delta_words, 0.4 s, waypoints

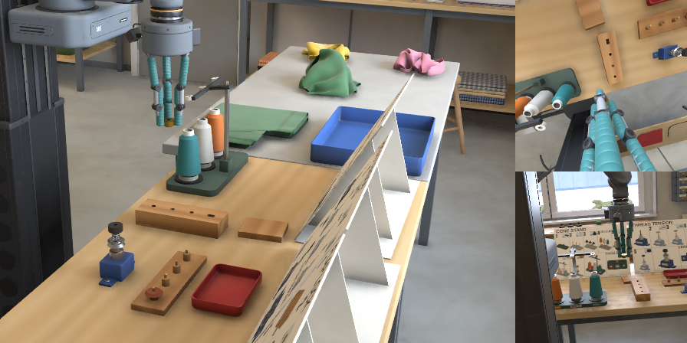R -167 477 1472, 1 100 -1, 17 -1 -98, 25. Base. Camera 682, 1 37 93, 100 -3 0

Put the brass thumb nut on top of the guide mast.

R right 42 up 73 away 103 tipaway 1 ccw 25 close 25 B500500500
